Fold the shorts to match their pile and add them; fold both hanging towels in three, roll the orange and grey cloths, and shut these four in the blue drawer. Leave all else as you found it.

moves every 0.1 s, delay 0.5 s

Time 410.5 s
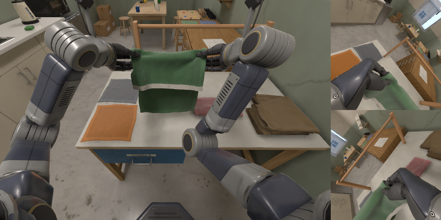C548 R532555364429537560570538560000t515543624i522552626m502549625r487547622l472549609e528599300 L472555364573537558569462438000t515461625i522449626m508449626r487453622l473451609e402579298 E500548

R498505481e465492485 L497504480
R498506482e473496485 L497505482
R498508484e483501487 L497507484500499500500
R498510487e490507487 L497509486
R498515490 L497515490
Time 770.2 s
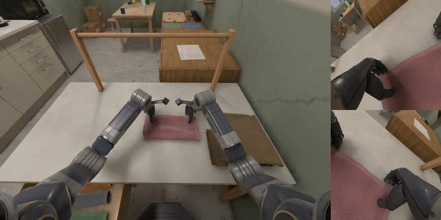C548 R533649367495599485498515599055t515512624i521582625m504582625r487582622l472584609e569621283 L481650369505599485502485401054t515488625i521419625m504419625r487418621l472416609e433616289 E500548

hold
Rt499500500 Lt501500500m501498502
hold
Li500498501
R500501499 Li500499500
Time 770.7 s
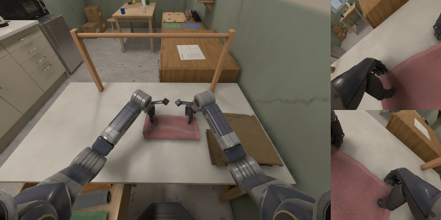C548 R533649367495599485498515599055t515512624i521582625m504582625r487582622l472584609e569621283 L481650369505599486502486401054t515489624i521418626m504419625r487418621l472416609e433617290 E500548

R500502499 Lm500497502
Rm501500501
Lm500496502
Lm500496501
hold
Rt500500501 Lm500495501
R499502499499500500500t500505500i500496500m500496500r500496500l500496500 Lt500496500i500504500m500502501r500504500l500505500
R499502498i500495500m500495500r500495500l500495500 L500504497t500495500i500505500m500504501r500505500l500506500
R500502497i500495500r500495500l500495500 L500504496i500505500l500506500
R500501496498500500500t500505500i500495500m500495500r500495500l500495500 L500504495498500499500t500495500i500505500m500505500r500505500l500506500
R500501496i500495500m500496500r500495500l500495500 L500504495497500499500i500505500m500505500r500505500l500506500
R500501497498500500500t500504500i500495500m500496500r500495500l500495500 L500504495496500500500t500496500i500505500m500505500r500505500l500506500
R500501497497500500500t500504500i500496500m500496500r500494500l501495500 L500503496496500500500t500496500i500505500m500504501r500505500l500506500
R500502497497500500500t500504500i500496500m500496500r500494500l501495500 L500503496496500500500t500496500i500505500m500504501r500505500l500505500
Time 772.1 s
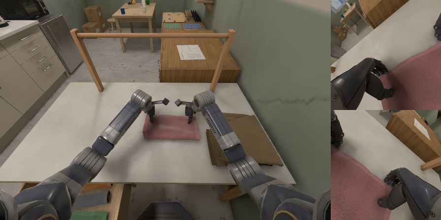C548 R533650367495599485498515599048t515515624i521578625m504578625r487578622l472580609e569621282 L481650369505599486502486401050t515486625i521421625m504421625r487421621l472421609e433617289 E500548

R500502497497500500500t500504500i500496500m500496500r500494500l500495500 L500504495496500500500t500495500i500505500m500504500r500505500l500505500
R500502497496500500500t500505500i500496500m500496500r500494500l500495500 L500504495495500500500t500495500i500505500m500504500r500505500l500505500
R500503497495500500500t500505500i500496501m500496501r500494500l500495500 L500504496495500500500t500495500i500505500m500504500r500505500l500505500
R500503497495500500500t500505500i500496501m500496501r500494500l500495500 L500505496494500500500t500495500i500504500m500504501r500505500l500505500
R500503496494500500500t500506500i500496500m500496500r500494500l500495500 L500504496494500500500t500494499i500504500m500504500r500505500l500505500
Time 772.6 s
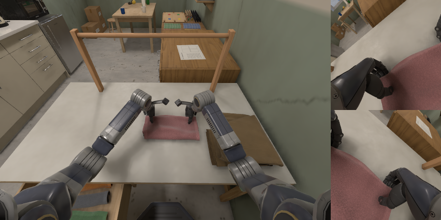C548 R533650366495598481498519598037t515520624i521572625m504572625r487571622l472573609e569620283 L481650368505598482501482402038t515481625i521428625m504427625r487428621l472430609e433616290 E500548

R500503496493500500500t500506500i500494500m499495500r500494500l500495500 L500504496493500500500t500494500i500504501m500504501r500505500l500505500
R500503496492500500500t500506500i500494500m499495500r500494500l500495500 L500504496491500500500t500494500m500504501r500505500l500505500
R500503497490500500500t500506500i500495500m500495500r500494500l500495500 L500504496490500500500t500495500i500504501m500504501r500505500l500505500
R500503498489500499500t500507500i500494500m500495500r500494500l500495500 L500505496489500500500t500493500i500505500m500505500r500505500l500505500
R500502497491500499500t500507499i500495500m500495500r500494499l500495500 L500504496491500500500t500493500i500506500m500505500r500505500l500505500
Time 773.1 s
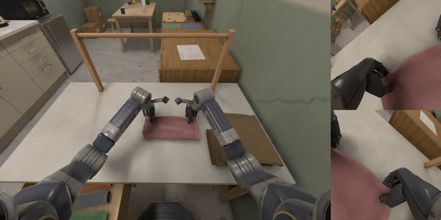C548 R533650365495597475498525597026t515525625i521566626m505566626r487562622l472565609e569619286 L481650366506597475501475403025t515475625i521435625m504435625r487436622l472437609e434614292 E500548

R500502496494500500500t500509499i500495500m500495500r500494499l500495500 L499504495493500500500t500492499i500506500m500505500r500505500l501505500
R500501496t500505499i500494500m500495500r500495499l500494500 L500503494t500495499i500506500m500505500r500506500l501505500
R500501496m500494500l501494500 L500503494i500501500m500505500r500506500
Ri500499499m500494499 Li500500499m500506499r501506500
Rm500493499 Lm500506499l500501500
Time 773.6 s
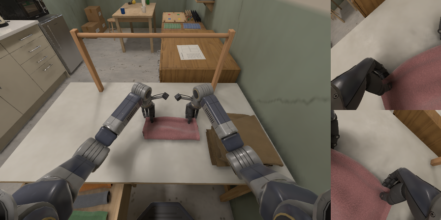C548 R533650363496591460499540591012t515531625i521557625m504558625r487553622l472557609e567614292 L481650365506592460501460408013t515471625i521443626m504442625r487443622l472445609e437610297 E500548

R500502498t500509498i499496499m500498499 L499503497m500506499
Rt502525492i498487496m501494497 Lt500492498i500501499m500502499
Rt505540482i498479491m501490494 Lt501476493i500510497m500505497
R501502498t507550473i497473486m502486492 Lt503460483i499518492m501509494
L500503498t506451473i498524488m501513492
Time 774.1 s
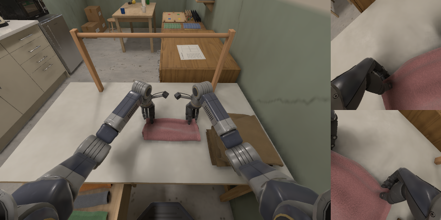C548 R533650362495590456499544590009t515530626i522554626m504553626r487547621l473549609e567613292 L481650364506590457501457410010t515471626i521445626m504447626r487451622l473451609e437609297 E500548

Lt505453474m501513493
Rt507548473i497473486 Li496522489
hold
R500501499m504486493 L500501499
R501498498502500500500 L500498498502500500500t505454474i498523488
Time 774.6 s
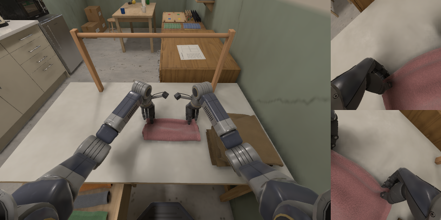C548 R533650362495590456499544590004t514533625i521552626m501552626r487547621l473549609e567614292 L481650364506590456501456410005t517468625i523448625m504448625r488452622l473451609e437610297 E500548

R501494497503500500500 L500495497504500500500
R501491496504500500500 L500492496505500500500
R501489496505500500500 L499489496505500500500
R500487496506500500500m501485492 L499488495505500500500
R500487496506500500500 L499488495505500500500
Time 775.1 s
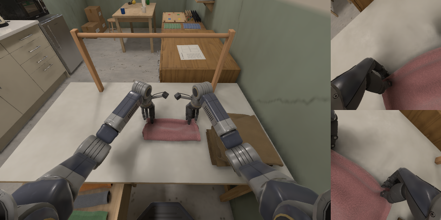C548 R533650362495590457499543590003t515534625i521552626m502552626r487547621l473549609e567614292 L481650364506590456501456410003t517467625i521447625m508449625r488452622l473451609e437610297 E500548

R501488496505500500500 L500488496505500500500
R501489496505500500500 L500489496505500500500
R500490497504500500500 L500490497504500500500i498524488
R500492497503500500500 L499492497503500500500
L499496498502500500500
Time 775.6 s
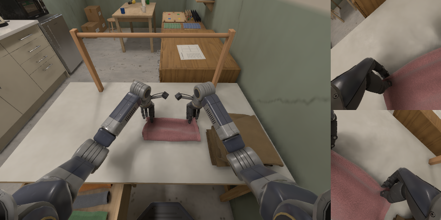C548 R533645360495594465499535594003t516534625i521553626m506553627r487547621l473549609e569617288 L481645362506593465501465406003t517466625i521447625m508449626r488452622l473451609e434613294 E500548

L500499499
hold
hold
hold
R500496497502500500500 L500496497501500500500
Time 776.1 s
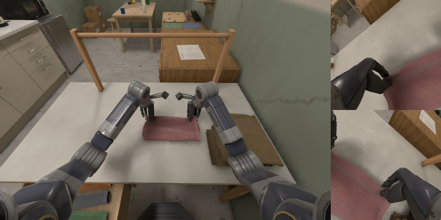C548 R533640359495596472499528596003t516535625i522553626m507553627r487547621l473549609e570618286 L480641361506596472501472404003t517466625i521447626m508449626r488452622l473451609e433614292 E500548

R500492495503500500500 L500492494502500501500
R500490493503500500500 L500489492503500501500
R500489493503500500500 L500488492503500500500
R500488492503500500500 L500488492503500500500
R500487491504500500500 L500488491504499500500
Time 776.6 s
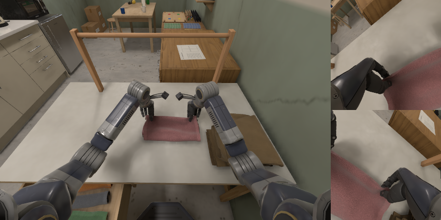C548 R533640359495596472499528596003t516535625i522553626m507553627r487547621l473549609e570618286 L481641361506596472501472404003t517466625i521447626m508449626r488452622l473451609e433614292 E500548

R500487490504499500500 L500487490504500500500
R500487490504499500500 L500486489504500500500
R500486490504500500500 L500486488504500500500
R500486488504500500500 L499486488504500500500
R500486487503500500500 L499486487503500501500
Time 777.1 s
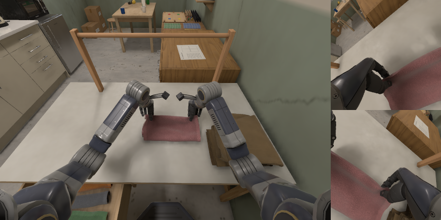C548 R534635356495597478499522598003t516535625i522553627m507553627r487547621l473549609e570620284 L481635357505597478501478403003t517466625i521447626m508448626r488452622l473451609e432615290 E500548

R500487486503500500500 L500486486503500501500e496500499
R500487485503500500500 L500487485503500500500e496500498
R500487485503500500500 L500487485503500500500e497501498
R499486486503500500500 L499487486503500500500
R498486487503500500500 L498486488503500500500
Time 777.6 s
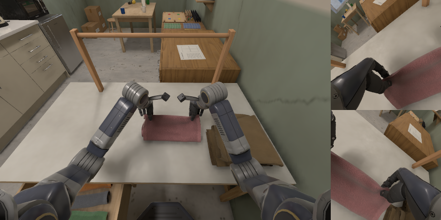C548 R534628351495599486498514599003t516535625i522554627m507553627r487547621l473549609e571621281 L481628352505599485502485401003t517466625i521446626m508448626r488452622l473451609e431617288 E500548

R498486489503500500500 L498486490503500500500
R498486491503500500500e503497504 L498486491503500500500
R497486493 L498486492502500500500
R498486493502500500500 L498486493502500500500
R498486494 L498486494502500500500
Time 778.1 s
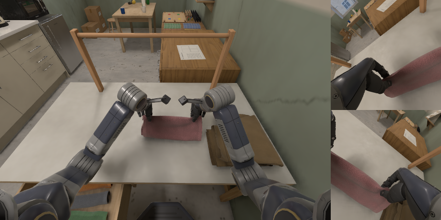C548 R533620344495599491499509600003t516535625i522554627m508554627r487547621l473549609e571622280 L480621345505600491502491400003t517465625i521446626m508448626r488452622l473451609e430617288 E500548

R498487494502500500500 L498487494
R498488495 L499489495502500500500
R499491496502500500500 L499490496
R499494498
hold
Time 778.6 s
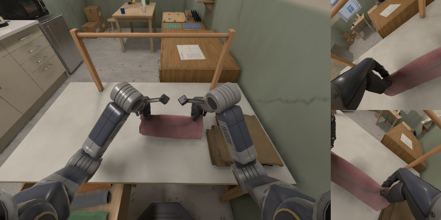C548 R532612340495600496499504600003t516535625i522554627m508554627r487547621l473549609e571620283 L479612341505600496502496400003t517465624i521446626m508448626r488452622l473451609e429616289 E500548

hold
hold
L500499499
hold
hold
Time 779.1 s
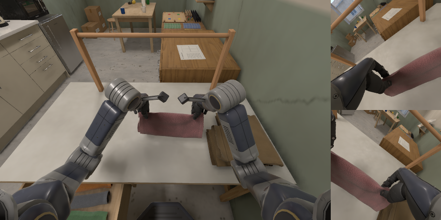C548 R531609339495600499499501600003t516536625i522554627m508554627r487547621l473549609e571619285 L479609340505600498502498400003t517465624i521446626m508448626r488452622l473451609e430614291 E500548

hold
hold
hold
hold
hold
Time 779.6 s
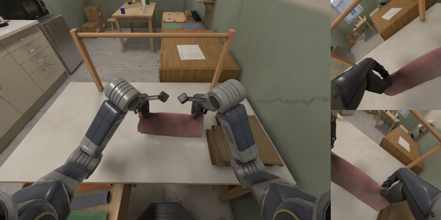C548 R531609339495600498499501600003t516536625i522554627m508554627r487547621l473549609e571619285 L479609340505600498502498400003t517465624i521446626m508448626r488452622l473451609e430614291 E500548

hold
hold
hold
hold
hold
